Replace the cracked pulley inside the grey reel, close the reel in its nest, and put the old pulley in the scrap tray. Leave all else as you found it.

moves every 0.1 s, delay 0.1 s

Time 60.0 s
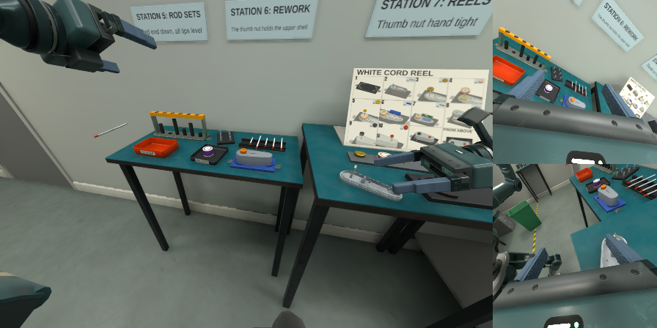C533 R578553324414543529536510593110e623573247 L441499357529525592591463481110e385548293

hold
R500498500 L500498500
R500493500e500493500 L500493500e500493500
R500486500e500486500 L500486500e500486499
R500480500e500480500 L500480500e500480500
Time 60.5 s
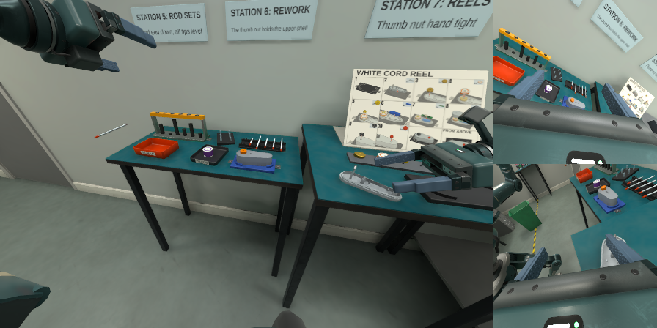C533 R578553324414542529536510593110e623573247 L441499357529525592591463481110e385547293

R500476500e500477501 L500475500e502477503
R500474500e500476501 L500473500e502475503
R500474500e500476501 L500475500e501475502
R500477500e500478500 L500478500e500478500
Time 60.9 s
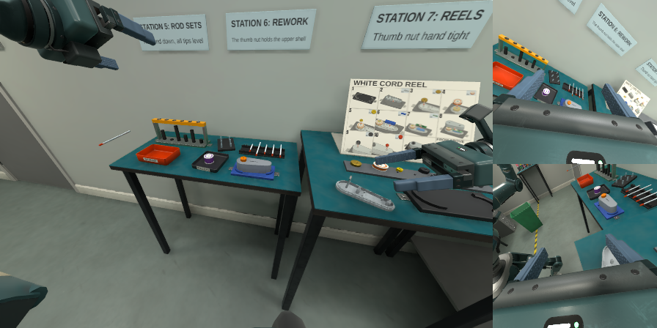C533 R578551324414543529536511593110e624572248 L441497357529525592591463481110e386547294

R500479500e500478500 L500479500e500479500
R500478500e500478500 L500478500e500478500
R500478500e500478500 L500478500e500478500
R500479500e500478500 L500478500e500478500
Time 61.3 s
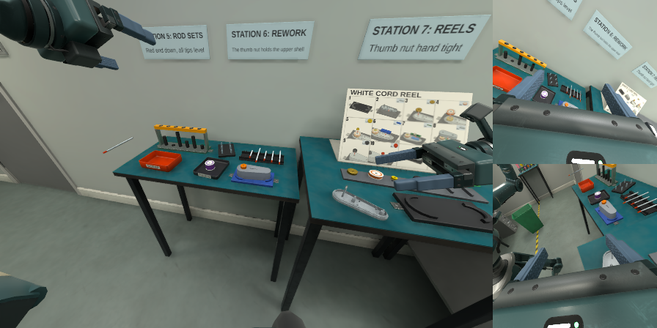C533 R578551324414543529536511593110e624572248 L441497357529525592591463481110e386547294

R500479500e500479499 L500479500e499478499
R500479500e500479500 L500479500e499479499
R500480500e500480500 L500480500e499480499
R500482500e500480499 L500482500e499481499
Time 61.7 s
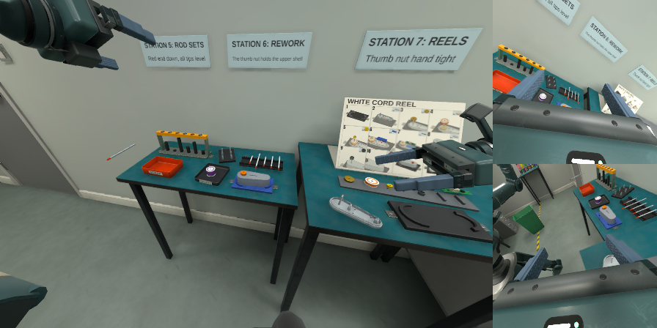C533 R578551324414543529536510593110e624572248 L441497357529525592591463481110e386547294

R500487500e500483497 L500487500e497484496
R500493500 L500493500e497491496
hold
hold
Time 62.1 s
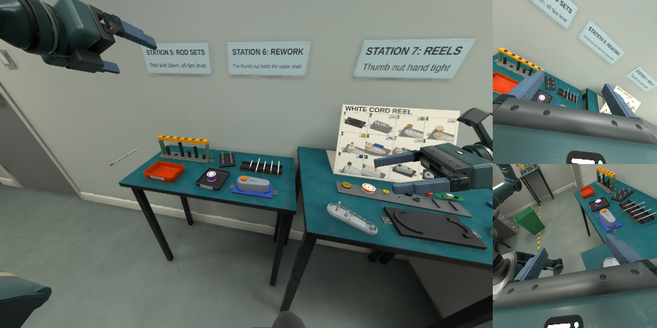C533 R578553324414543529536510593110e624573247 L441499357529525592591463481110e385548292

R500500500
hold
hold
B505503500
B516509499
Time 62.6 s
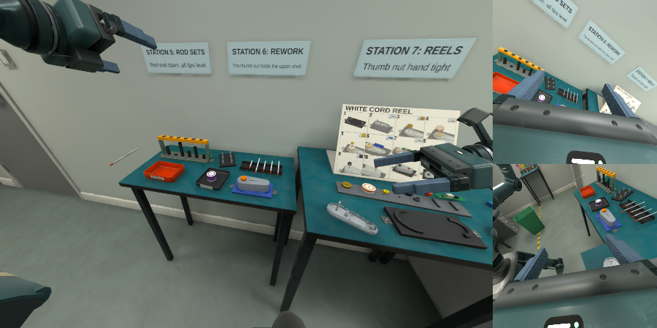C533 R578553324414542529536510593110e623573247 L441499357529525592591463481110e385548293

B529517499
B541524498
B549529498
B552530498
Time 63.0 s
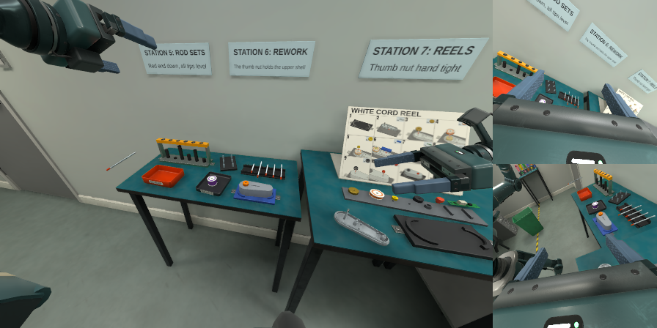C533 R578553324414542529536510593110e623573250 L441499357529525592591463481110e384548296

B551530498
B547527498
B538523498
B527516499
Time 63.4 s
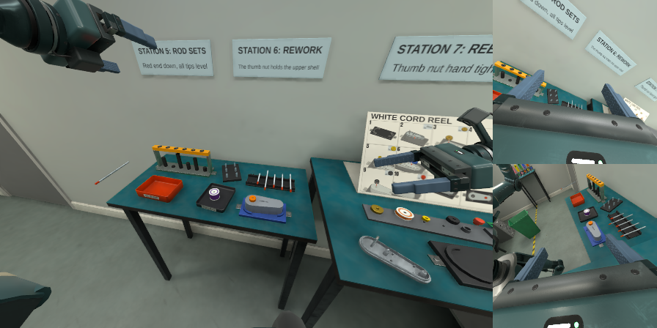C533 R578553324414543528536511593110e623573248 L441499357529525592591463481110e384548294

B513508499
hold
hold
L500499498
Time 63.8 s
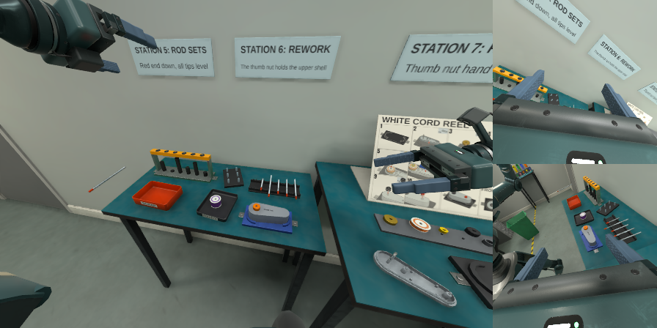C533 R578553324414543528536511593110e624573247 L441499357529525592591463481110e385548292

hold
hold
hold
L505509501497500500460
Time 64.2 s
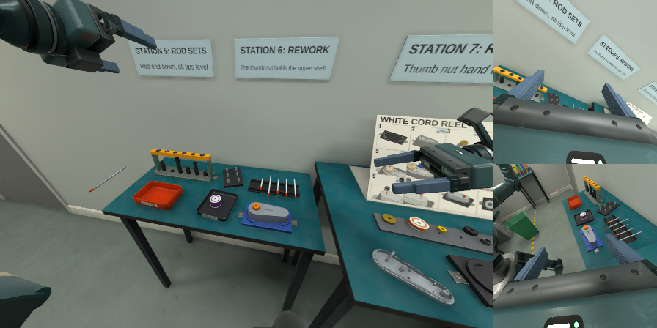C533 R578553324414543529536510593110e624573247 L441499357529525592591463481110e385548293

L511520504493499500460
L519533507488499500460
L525542508485498499460
L527547508483498499460
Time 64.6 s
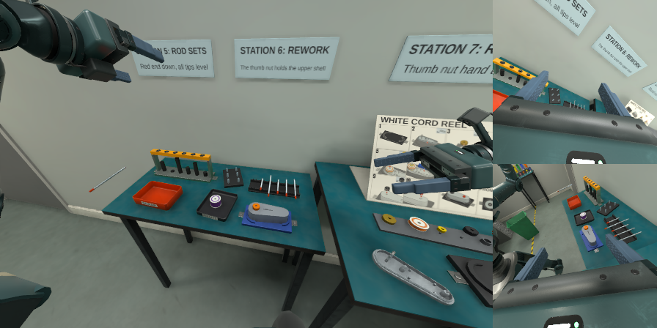C533 R578553324414543529536510593110e624573247 L446509359528536589591461487087e388549296

L527549508483497500463
L527549507483497500500
L528549507482497500500
L528548506482496500500
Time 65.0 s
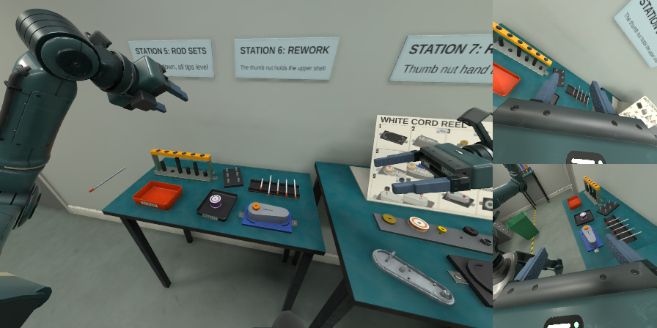C533 R578553324414543529536510593110e624573247 L458530362525556579591459501051e396553303

L529548505483496501500
L528547504483496501500
L529546502483496501500
L530546501483495501500e523505513
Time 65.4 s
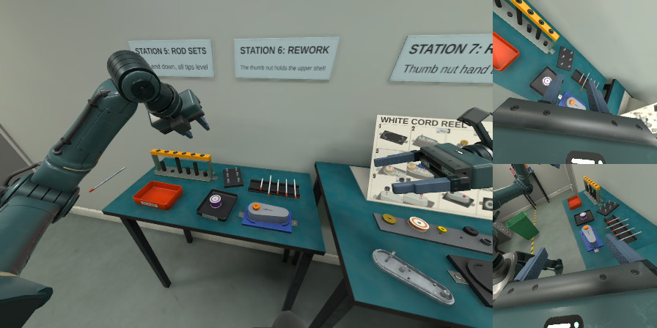C533 R578553324414543529536510593110e624573247 L470550364520575563591462517045e407558310

L530545501483495501500e523503512
L530544500484495501500e522501511
L531545498483495502500e526503511
L532544497484494502500
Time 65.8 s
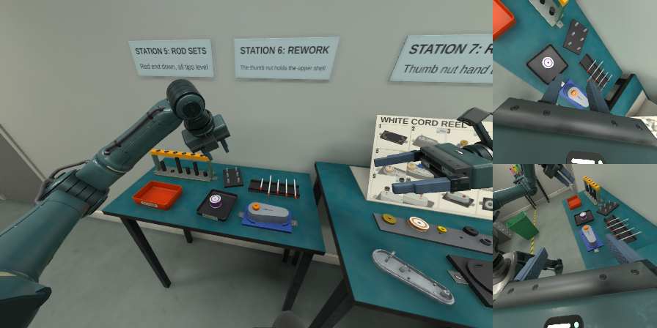C533 R578553324414543529536510593110e624573247 L483570364514589544590470532045e417558315

L533543495484494503500e532506510
L532543494484495503500e532503509
L532541494484495503500e535503508
L533541493484494503500e540509505
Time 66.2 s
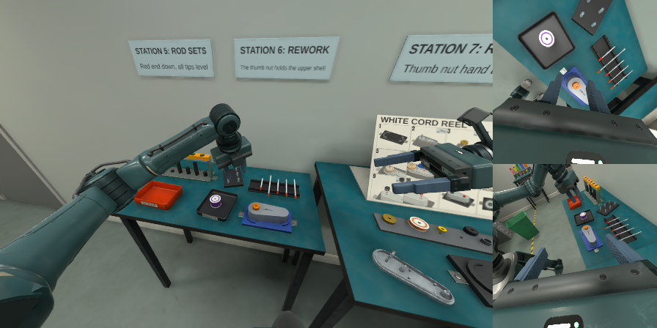C533 R578553324414543529536510593110e624573247 L496588362507597522588484545045e431561319

L532540493485494504500e542509503
L526532493488495503500e536508501
L519522495492497502500
L509511497496498501500
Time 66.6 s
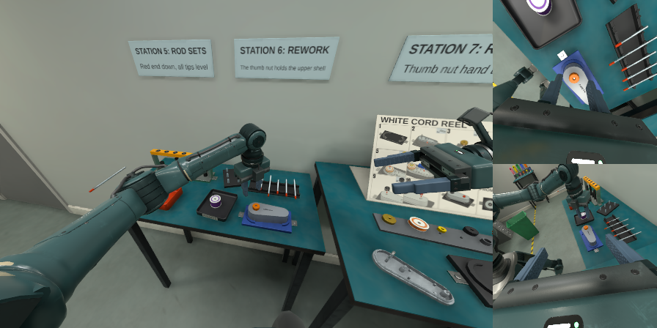C533 R578553324414543529536510593110e623573247 L509603359500600502584498554045e446564319

L503504499
hold
hold
L500500500500520500500
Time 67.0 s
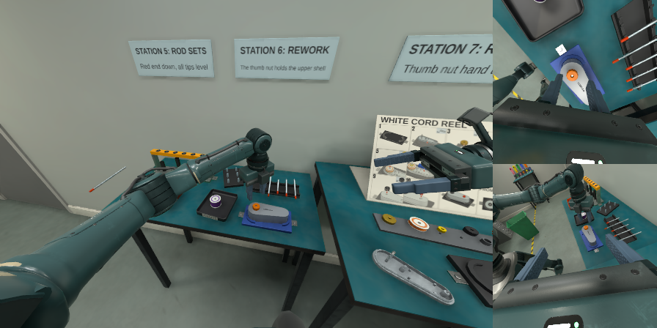C533 R578553324414543529536510593110e624573247 L510605358500600500584500555045e448564319

L500501500500540500500
L500501500500549500500
L500501499500550500500
L500502499500549500500
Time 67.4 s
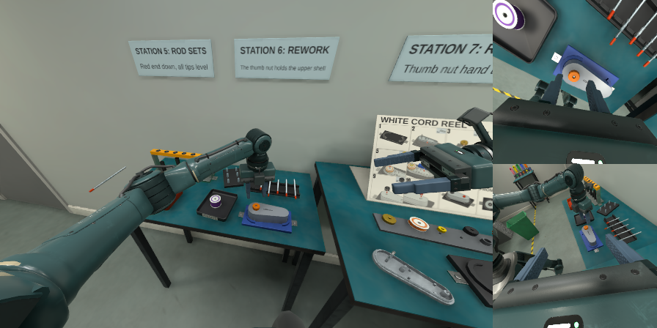C533 R578553324414543529536510593110e624573247 L510605358500600500600500494045e447562320

L500502499500550500500
L500502499501549500500
L500501499501546500500
L500501500500529500500
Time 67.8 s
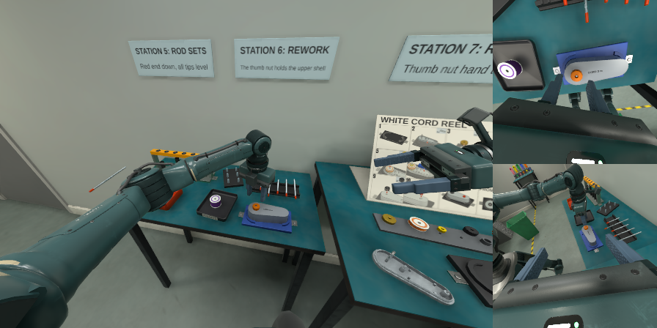C533 R578553324414543529536510593110e624573247 L510606357500600500572500431045e445561320

L501500500500511500500
hold
L500500500500500500500
hold
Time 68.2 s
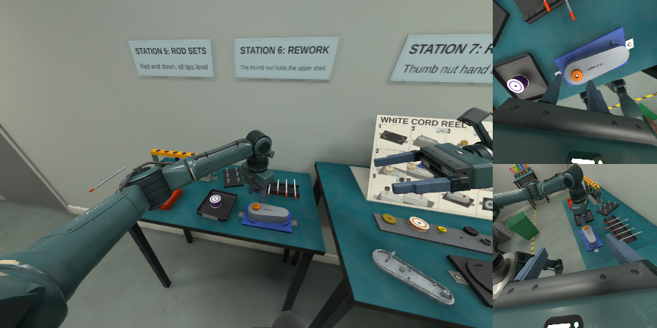C533 R578553324414543529536510593110e624573247 L510606358500600500565500424045e445561320

hold
L501512497
L501524494
L500527495
L500522498
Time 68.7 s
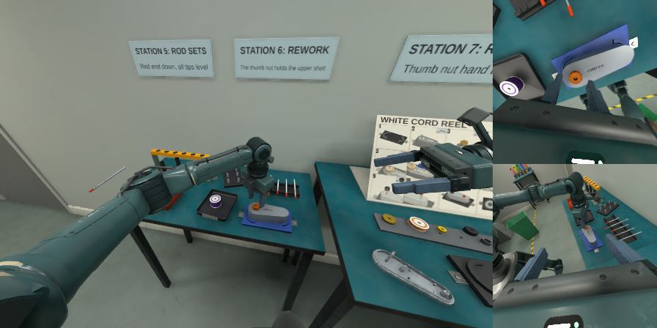C533 R578553324414543529536510593110e624573247 L511614356500600500565500424045e445565319

L500512499
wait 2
L500500500500500500460
L500500500500500500460
L500500500500500500460
hold
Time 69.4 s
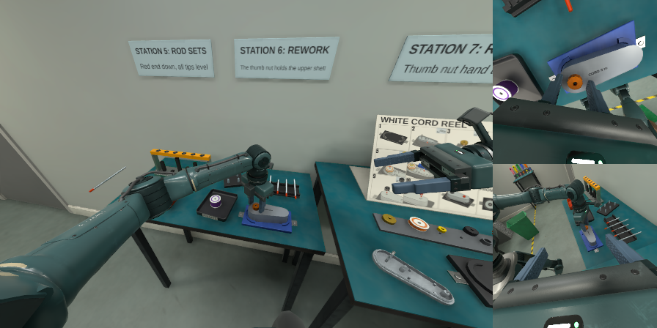C533 R578553324414543529536510593110e624573247 L511617356500600500565500424045e445566319

hold
L500500500500500500460
hold
hold
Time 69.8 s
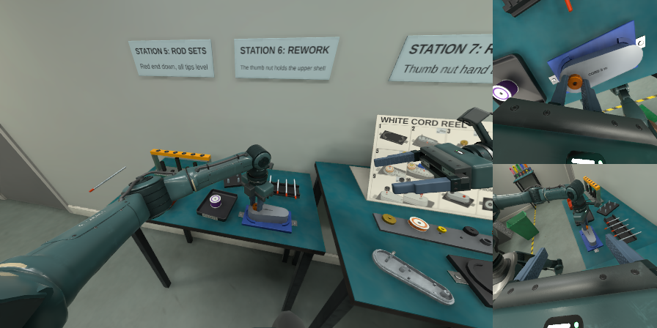C533 R578553324414543529536510593110e624573247 L511617356500600500565500424025e445566319

L500500500500496500500
L500500500500477500500
L500500501500456500500e502503499
L500500501500445500500
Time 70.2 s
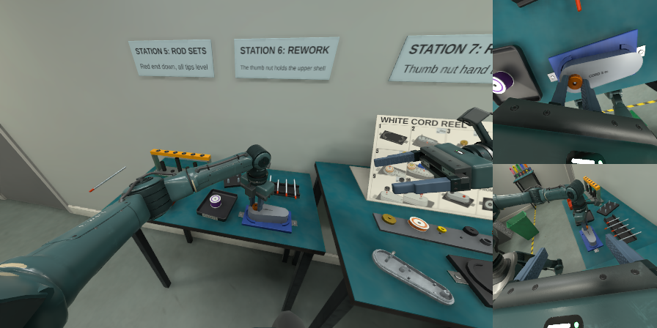C533 R578553324414543529536510593110e624573247 L511617356500600500586500448025e445567318

L500500500500443500500
L500500500500443500500
L500500500500442499500
L500500500500443499500
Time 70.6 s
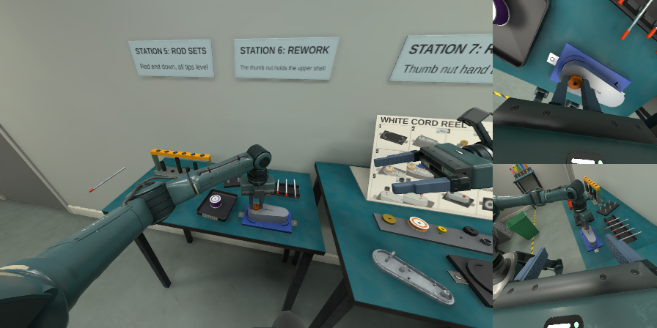C533 R578553324414543529536510593110e624573247 L511617356500600500596500529025e446570317

L500500500500444500500
L500500500500443500500
L500500500500443500500e503506497
L500500500500443499500
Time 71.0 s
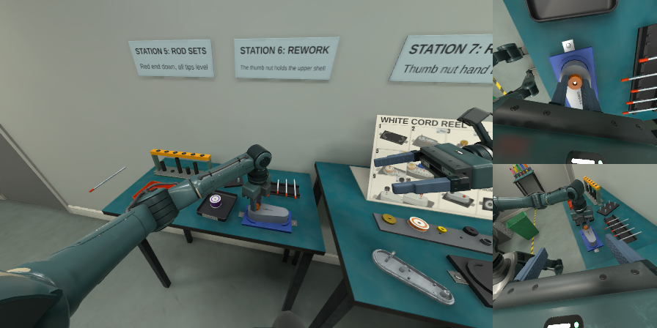C533 R578553324414543529536511593110e623573247 L511617356499600500544500590025e448573316

L500500500500443499500
L500500500500443500500
L500500500500443500500
L500500500500443500500
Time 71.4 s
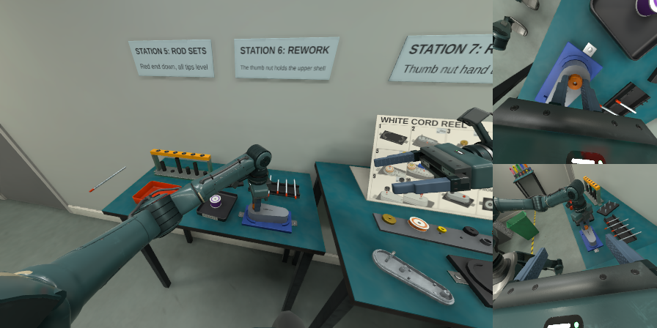C533 R578553324414543529536511593110e623573247 L511617356499600500463500593025e450577314

L500500500500443499500
L500501500500443499500
L500501500500443500500
L500501500500443500500
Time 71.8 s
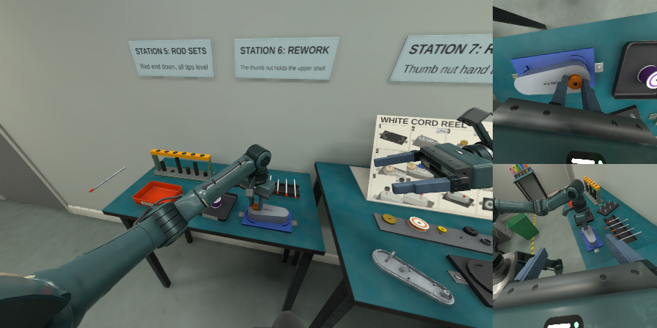C533 R578553324414543529536510593110e624573247 L511616356500600500407500536025e454582311

L500501500500443500500
L500501500500443500500e508508493
L500501499500443500500
L500501500501443500500
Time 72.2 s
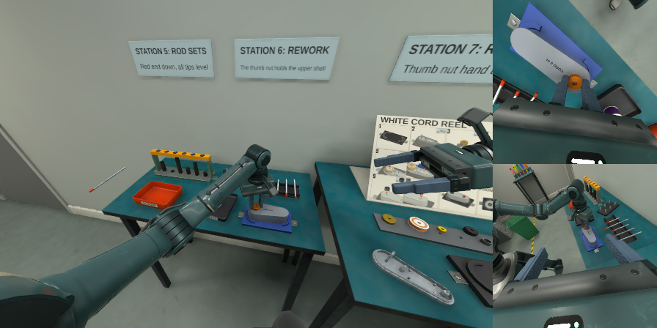C533 R578553324414543529536510593110e624573247 L511617356500600500411500455025e458585308

L500501500500443500500
L500501500500444500500
L500501500500443500500e511506493
L500501500500443501500e506503496
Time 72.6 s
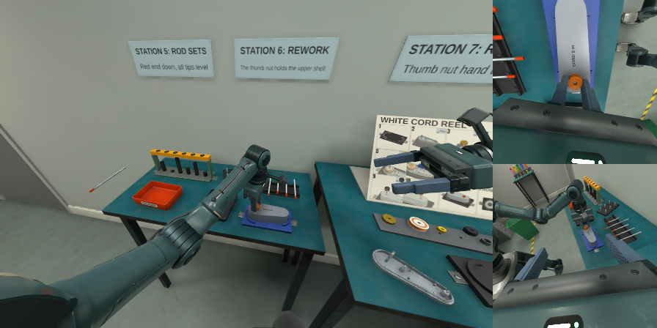C533 R578553324414543529536510593110e624573247 L511616356501600500473500404025e463589304

L500501500500447501500e502501499
L500501500500466500500
hold
hold
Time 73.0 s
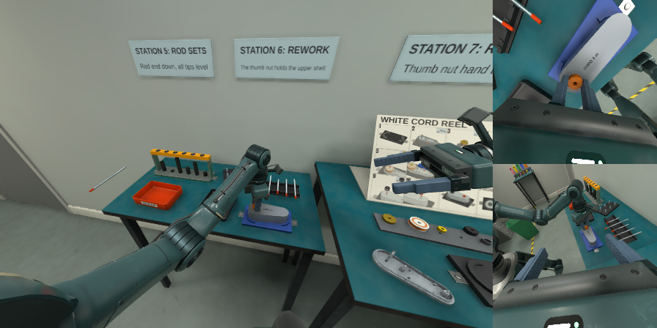C533 R578553324414543529536510593110e624573247 L511616356500600500524500403025e464589304

hold
L500501500500500500510
hold
hold
hold
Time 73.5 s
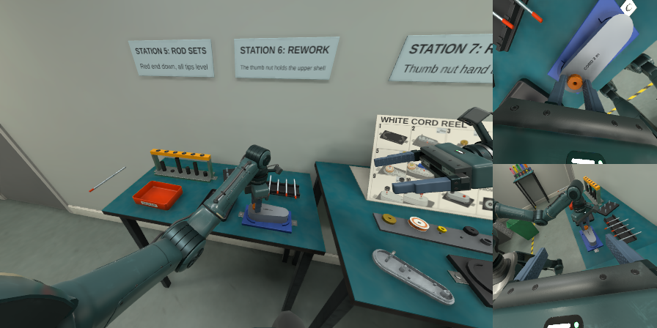C533 R578553324414543529536510593110e624573247 L510617356500600500524500403035e464589304

L500499500501512500500
L500499500500533500500
L500499500500548501500e486491510
L500500500500553501500
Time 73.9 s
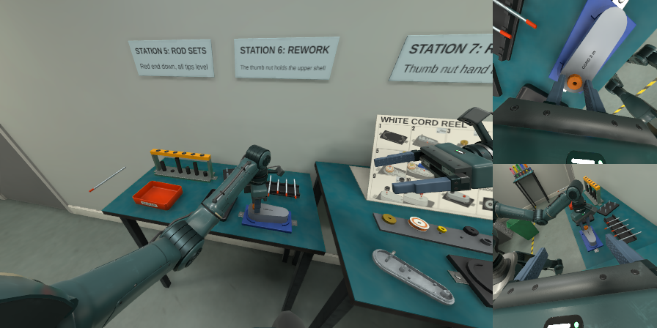C533 R578553324414543529536510593110e624573247 L511616356500600500493500400035e461587306

L500500500500553500500
L500500500500554500500
L500499501500554500500
L500500500499554500500
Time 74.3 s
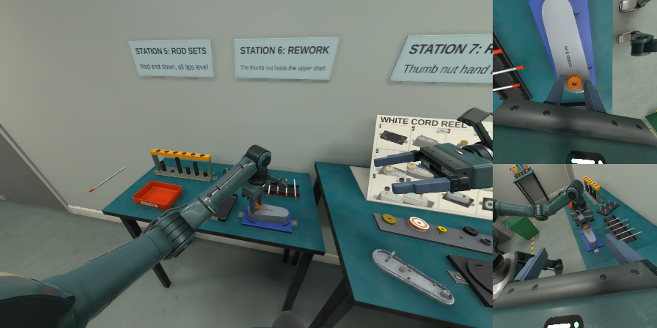C533 R578553324414542529536510593110e624573247 L511617356500600501425500434035e456584309

L500500500499554500500
L500500500500553500500
L500499501500554500500
L500500500500554500500
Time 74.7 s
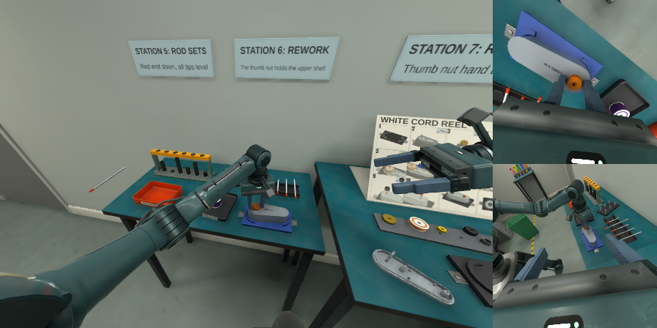C533 R578553324414543529536510593110e624573247 L511616356500600500400500506035e453580312

L500500500500553500500e491488507
L500500500500554500500
L500499500500553501500
L500500500500554501500
